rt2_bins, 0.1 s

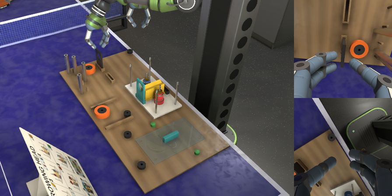R 242 -212 179, 0 0 -100, -91 42 0, 22, tips 0 -21 145, 12 19 147, -12 19 147. L 463 -202 140, 0 0 -100, 100 1 0, 21, tips 0 20 146, 12 -19 147, -12 -19 147. Base. Camera 948 938 901, -42 -62 -66, -84 54 2

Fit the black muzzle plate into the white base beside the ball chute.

0 128 128 128 128 128 128 209 128 128 128 128 128 128 128 128 128 128 128 128 128 128 128 211 128 128 128 128 128 128 128 128 128 128 128 128
